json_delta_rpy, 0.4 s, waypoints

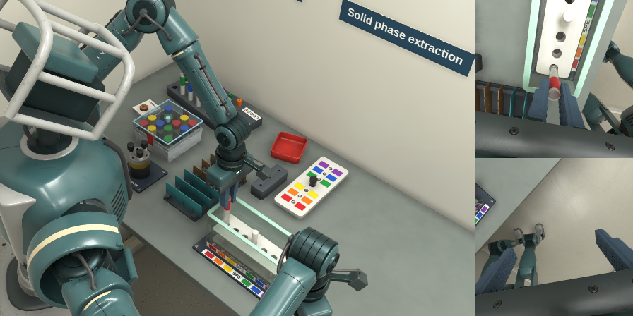R 381 -380 277, 0 0 -100, 0 -100 0, 110. L 393 37 166, -1 -1 -100, -87 -49 1, 15. Base. Camera 59 -855 1188, 27 68 -68, 95 -32 6

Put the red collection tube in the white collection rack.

{"right": {"position": {"x": 0.2, "y": -0.4, "z": 0.0}, "rotation": {"roll": 0.3, "pitch": 0.1, "yaw": 0.0}}, "left": {"position": {"x": -0.5, "y": -0.5, "z": -12.0}, "rotation": {"roll": 0.5, "pitch": -0.2, "yaw": -0.2}, "grip": 0.09}, "base": {"forward": -0.1, "left": -0.8, "turn_left": 0.0}}
